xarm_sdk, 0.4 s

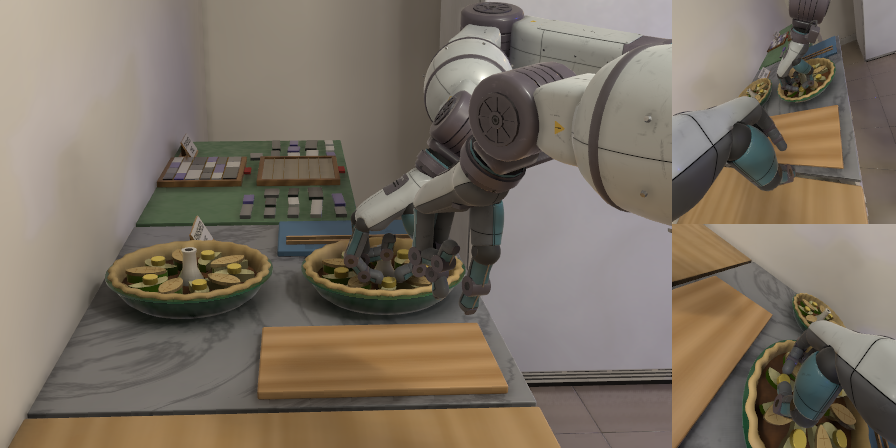R 677 -110 43, -1 0 -100, 100 0 -1, 6, tips 24 38 134, 27 74 135, 9 55 85. L 637 180 146, 0 0 -100, -49 87 0, 14, tips 21 -34 153, 23 -83 155, 8 -54 93. Camera 825 1078 513, -6 -95 -30, -100 6 0
right.set_servo_cartesian([676.7, -110.0, 42.6, -179.7, 0.1, 89.7])
right.set_gripper_position(40)
right.move_thumb(24.2, 38.0, 133.6)
right.move_index(27.3, 73.5, 135.5)
right.move_middle(9.0, 54.5, 84.9)
left.set_servo_cartesian([636.9, 179.7, 146.0, -179.9, -0.1, -150.6])
left.set_gripper_position(100)
left.move_thumb(21.1, -34.1, 153.1)
left.move_index(22.7, -82.8, 155.1)
left.move_middle(8.5, -54.0, 92.9)

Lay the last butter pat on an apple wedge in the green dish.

right.set_servo_cartesian([676.7, -110.0, 45.7, -179.7, 0.1, 89.8])
right.set_gripper_position(94)
right.move_thumb(24.1, 34.4, 133.7)
right.move_index(26.3, 80.8, 135.5)
right.move_middle(9.0, 54.5, 91.3)
left.set_servo_cartesian([636.8, 179.8, 146.1, -179.9, -0.1, -150.6])
left.set_gripper_position(102)
left.move_thumb(20.9, -34.2, 153.2)
left.move_index(22.5, -82.6, 155.0)
left.move_middle(8.4, -54.1, 93.1)
